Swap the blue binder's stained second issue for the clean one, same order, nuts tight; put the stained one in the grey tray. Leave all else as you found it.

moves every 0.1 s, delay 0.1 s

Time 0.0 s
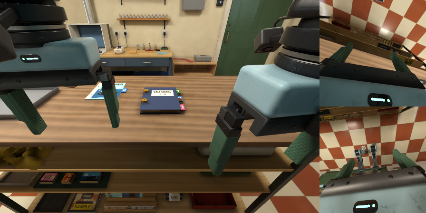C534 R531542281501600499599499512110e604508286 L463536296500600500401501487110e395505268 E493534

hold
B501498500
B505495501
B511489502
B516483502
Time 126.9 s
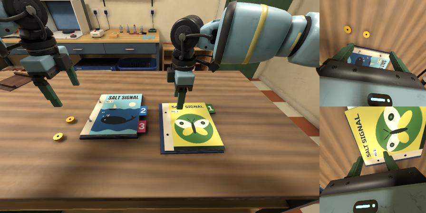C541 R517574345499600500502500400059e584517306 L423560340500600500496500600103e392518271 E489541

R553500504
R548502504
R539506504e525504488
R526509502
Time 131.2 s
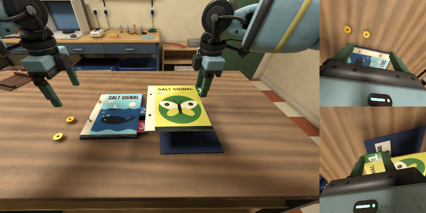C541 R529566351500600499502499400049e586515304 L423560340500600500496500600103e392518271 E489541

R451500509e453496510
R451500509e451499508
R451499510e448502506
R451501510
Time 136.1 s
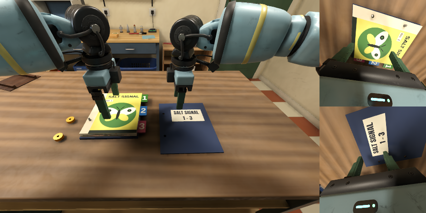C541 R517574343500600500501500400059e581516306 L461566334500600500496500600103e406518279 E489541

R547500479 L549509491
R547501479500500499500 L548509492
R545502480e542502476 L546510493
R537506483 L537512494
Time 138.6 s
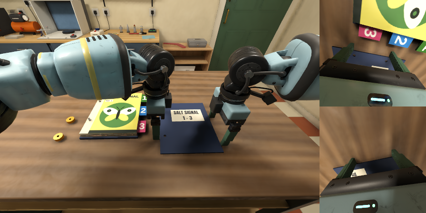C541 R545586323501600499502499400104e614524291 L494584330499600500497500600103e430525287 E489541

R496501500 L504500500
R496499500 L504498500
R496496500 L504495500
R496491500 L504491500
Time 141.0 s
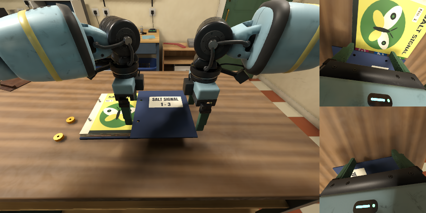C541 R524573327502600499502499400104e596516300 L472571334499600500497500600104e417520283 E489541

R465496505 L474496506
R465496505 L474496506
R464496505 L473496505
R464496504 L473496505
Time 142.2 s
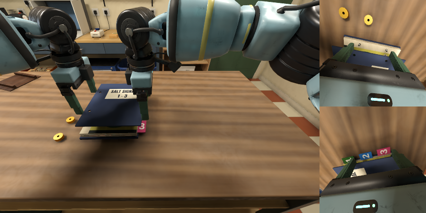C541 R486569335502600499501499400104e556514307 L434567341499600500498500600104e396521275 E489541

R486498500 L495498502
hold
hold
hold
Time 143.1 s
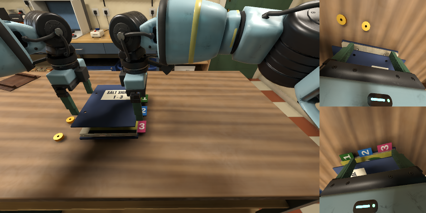C541 R483573335502600499501499400104e554516308 L432571341499600500497500600104e395523275 E489541

R496509499 L505509500
R495506499 L505506500
R495505499 L505505500
R495506499 L505506500e500498499
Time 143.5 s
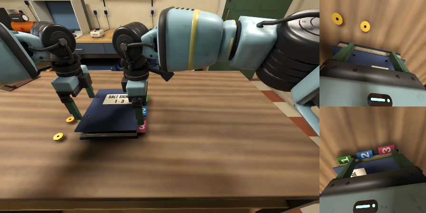C541 R483577336502600499502499400104e554518308 L432574342499600500497500600104e395525275 E489541

R495507498 L505507500
R496505498 L505505500
R496504499 L505504500
hold
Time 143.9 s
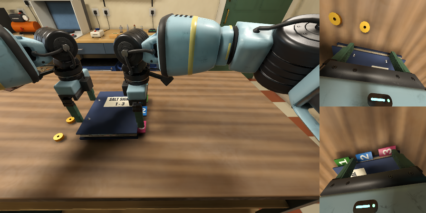C541 R483580335502600499502499400104e554520309 L432578342499600500497500600104e394525275 E489541

hold
hold
R497499499 L504500500
R498498499 L502499500
R500496499 L500496500
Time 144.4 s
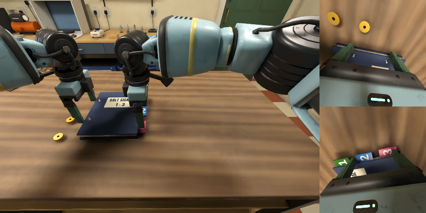C541 R483580335502600499502499400104e554520309 L432578342499600500497500600104e394525275 E489541

R502492499500500501500 L498493499
R502487500500502500500 L495488495500497500500
R501485501500507500500 L492486489500496500500
R499489501500520499500 L488488477500493499500
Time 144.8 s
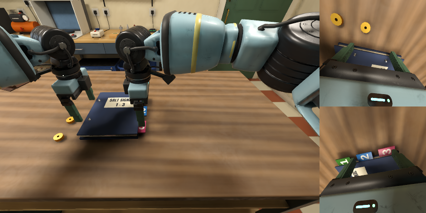C541 R484577335501600499501499400104e555518309 L431575341500600500495500600103e393524274 E489541

R498494502499533498460 L483493465500490500460
R496498503499541498460e489493496 L479497457500488500460
R496500503499544498460e489493496 L479502457499487500460
R497501503498546498471 L483506464499489500460
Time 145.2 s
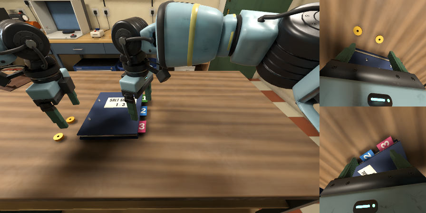C541 R483574336503600498459499409089e552515307 L424572327500600501482499598088e381522263 E489541

R497501504497546498500 L489510474499493500466
R496502503497546498500 L494512486499496500500
R496501503497546499500 L498510495
R496500503497546500500
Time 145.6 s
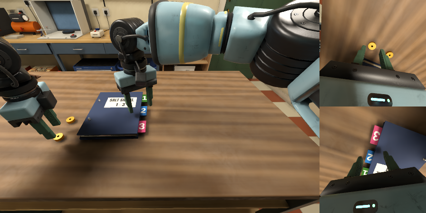C541 R482575338503600492410499456060e548515307 L419575316500600500470500595040e373524254 E489541

R495501503497546500500e498497498 L500502500
R495501503497546500500e498495498
R494501504497546501500e501496499
R495501505497547502500e505495499
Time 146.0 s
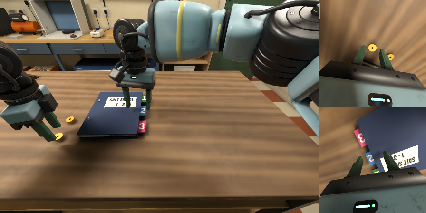C541 R479575339496599488405500532060e547513306 L419577315500600500470500595040e373524254 E489541

R495501505497547502500
R495500505497546503500
R494500505498544503500
R496502505498539503500
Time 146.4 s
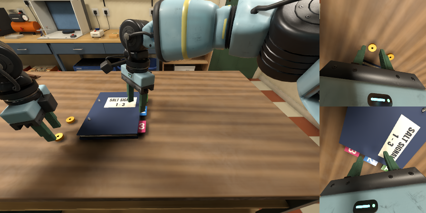C541 R477575341485598491448500585060e550510305 L419577315500600500470500595040e373524254 E489541

R497503504499532503500
R498504503499519502500
R499505501500507500500
R499507500500502500500
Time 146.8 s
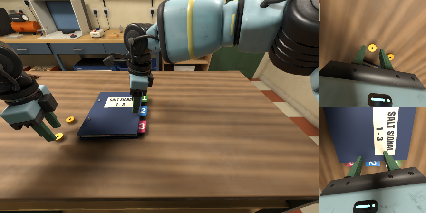C541 R476577343479598497484500599060e551508305 L419577315500600500470500595040e373524254 E489541

R500507500
R501505500
R500503500
hold
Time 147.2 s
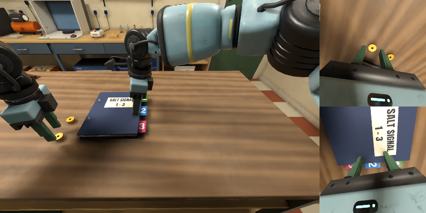C541 R476579343479598497485500599060e551509305 L419577315500600500470500595040e373524254 E489541

hold
L500504500
L501508499
L501511499
L500511500501500499494
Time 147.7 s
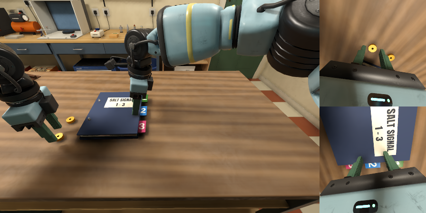C541 R476579343479598497485500599060e551509305 L419578315500600500470500595040e372525254 E489541

L500509500
L500506500500500500500
L500503500
hold
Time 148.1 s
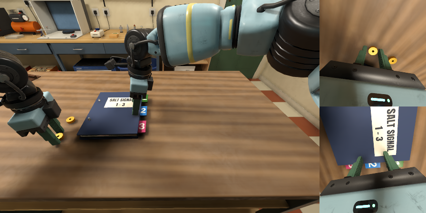C541 R476579343479598497485500599060e551509305 L419582315500600500470500595034e372527254 E489541

L500500500500500500478
hold
hold
hold
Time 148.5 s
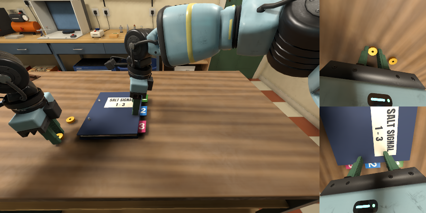C541 R476579343479598497485500599060e551509305 L419582315500600500470500595025e372527254 E489541

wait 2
L500497501
L500492501
L500485500
L501481501
L505479504500498500500
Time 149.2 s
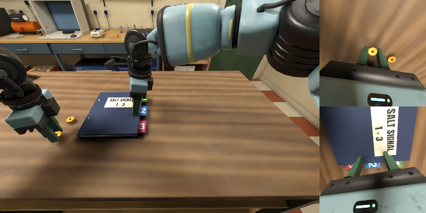C541 R476579343479598497485500599060e551509305 L419579315500600500470500595025e372526254 E489541

L511479508500496500500
L521482515500492500500e518487517
L529487521500489500500e526488525
L533491524500487500500e530489527
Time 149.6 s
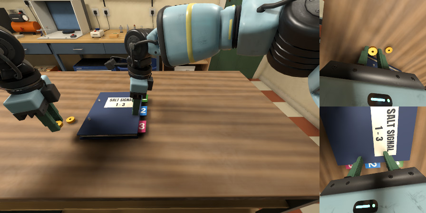C541 R476579343479598497485500599060e551509305 L426570320500600500462500592025e380520261 E489541

L532492523500488500500
L524494518501491500500
L515497511501494500500
L507499505
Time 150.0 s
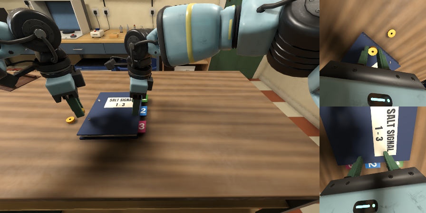C541 R475579343479598497485500599060e551509305 L437567328500600500449500586025e388518268 E489541

hold
hold
L499500500
hold
hold
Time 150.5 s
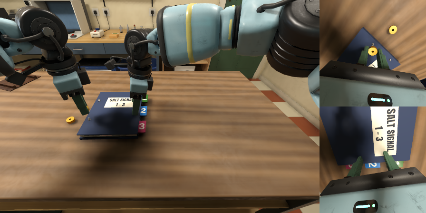C541 R476579343479598497485500599060e551509305 L439566329500600500447500585025e390517269 E489541

L500503500
L500507500
L499511500499499500500
L499513500
L500513501
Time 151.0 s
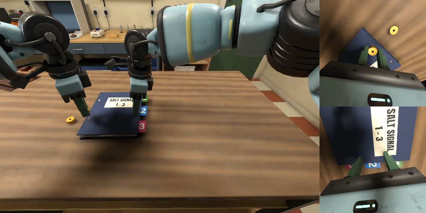C541 R476579343479598497485500599060e551509305 L438569329500600500446500584025e390519270 E489541

L500511500
L500507500
L500505500
L500504500
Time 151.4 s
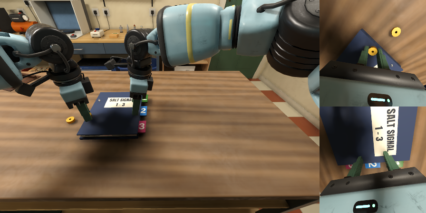C541 R476579343479598497485500599060e551509305 L438574329500600500446501584025e389521270 E489541

L500503500
hold
hold
hold
L500501500500504500500
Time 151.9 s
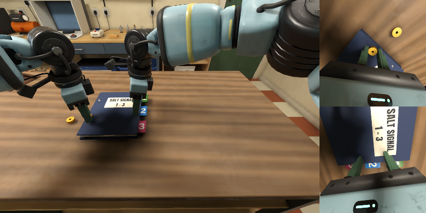C541 R476579343479598497485500599060e551509305 L438575329500600500446501584025e389521270 E489541

L500500501500523500500
L500500501500544500500
L500500501500554500500
L500500500500556500500e499503500
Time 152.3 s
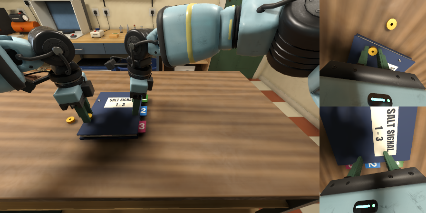C541 R476579343479598497485500599060e551509305 L438575329500600499487501599025e389523271 E489541

L501500500500556500500
L501500500500556500500
L501500500500556499500
L501500500500556499500
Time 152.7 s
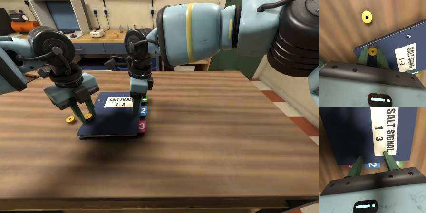C541 R476579343479598497485500599060e551509305 L438575329500600500564500576025e389525271 E489541

L501500500500556500500
L501500500500557500500e500503501
L501500500499557499500
L500500500499556500500
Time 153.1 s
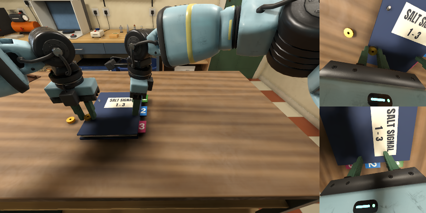C541 R476580343479598497485500599060e551509305 L438576329500600500600500493025e389528272 E489541

L500500500500556500500
L500500500500556499500e498503500
L500500500500556500500
L500500500500556500500
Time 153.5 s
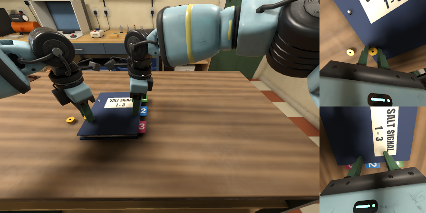C541 R476579343479598497485500599059e551509305 L438575329500600500561500421025e388529272 E489541

L500500500499556499500
L500500500499556500500e500501500
L500500500499556500500
L500500500499556500500
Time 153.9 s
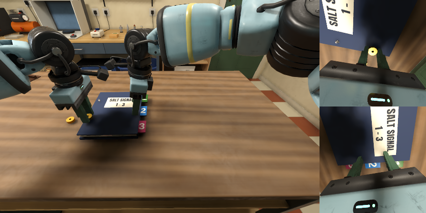C541 R476579343479598497485500599060e551509305 L438575329500600500483500401025e388530272 E489541

L500500500499557500500
L500500500499556500500
L500500500499556500500
L500500500499556500500e501500501
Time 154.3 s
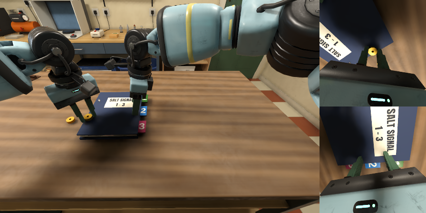C541 R476579343479598497485500599060e551509305 L438575329500600500415500447025e388533272 E489541

L500500501499556500500
L500500501500557500500
R500502500 L500500501500556500500
L500500501500552500500
